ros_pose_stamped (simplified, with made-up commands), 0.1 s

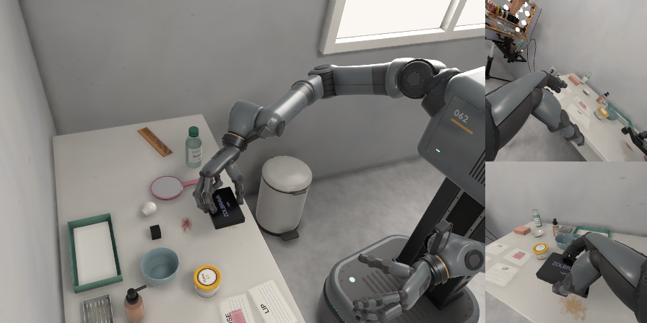R 629 -246 100, 9 63 -77, 100 -7 6, 62, tips 17 7 124, 26 79 125, 6 91 125, -13 42 57. L 480 75 108, 65 -69 -32, -72 -69 0, 96, tips 17 13 122, 29 -106 124, 6 -107 125, -18 -107 121. Camera 971 306 838, -42 -61 -68, -86 50 8
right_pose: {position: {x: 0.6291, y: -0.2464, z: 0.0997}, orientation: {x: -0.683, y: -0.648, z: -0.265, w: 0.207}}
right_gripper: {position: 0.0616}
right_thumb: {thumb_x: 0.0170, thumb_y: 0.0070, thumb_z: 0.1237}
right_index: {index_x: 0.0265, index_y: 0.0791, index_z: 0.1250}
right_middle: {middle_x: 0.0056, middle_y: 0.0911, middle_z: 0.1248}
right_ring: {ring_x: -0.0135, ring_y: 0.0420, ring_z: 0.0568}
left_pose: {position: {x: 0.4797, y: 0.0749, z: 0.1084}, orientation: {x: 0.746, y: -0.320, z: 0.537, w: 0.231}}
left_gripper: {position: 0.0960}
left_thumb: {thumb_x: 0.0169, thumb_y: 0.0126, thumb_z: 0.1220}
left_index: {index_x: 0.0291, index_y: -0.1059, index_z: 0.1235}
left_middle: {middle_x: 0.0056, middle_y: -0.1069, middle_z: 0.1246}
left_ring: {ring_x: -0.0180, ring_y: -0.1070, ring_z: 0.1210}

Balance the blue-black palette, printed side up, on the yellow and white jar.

right_pose: {position: {x: 0.6613, y: -0.2076, z: 0.0995}, orientation: {x: -0.683, y: -0.648, z: -0.266, w: 0.206}}
right_gripper: {position: 0.0471}
right_thumb: {thumb_x: 0.0171, thumb_y: 0.0210, thumb_z: 0.1234}
right_index: {index_x: 0.0269, index_y: 0.0793, index_z: 0.1246}
right_middle: {middle_x: 0.0056, middle_y: 0.0765, middle_z: 0.1235}
right_ring: {ring_x: -0.0133, ring_y: 0.0413, ring_z: 0.0575}
left_pose: {position: {x: 0.4797, y: 0.0749, z: 0.1083}, orientation: {x: 0.746, y: -0.320, z: 0.537, w: 0.231}}
